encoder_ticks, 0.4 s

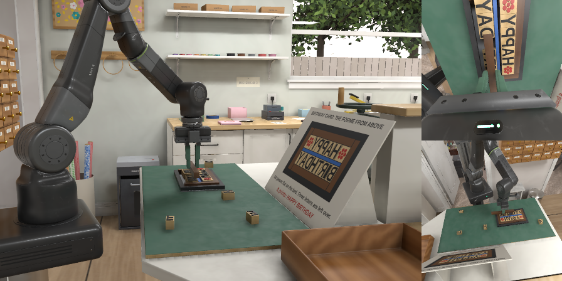R joints -16 32 97 -1 51 -55, 499 59 82, 0 -1 -100, 95 -31 1, 16. Torso joints 482. Camera -27 -1054 355, 46 87 -16, 88 -47 0
1862,2418,3150,2040,2624,1417,16,482

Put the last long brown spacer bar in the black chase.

1769,2434,3149,2046,2607,1506,9,482
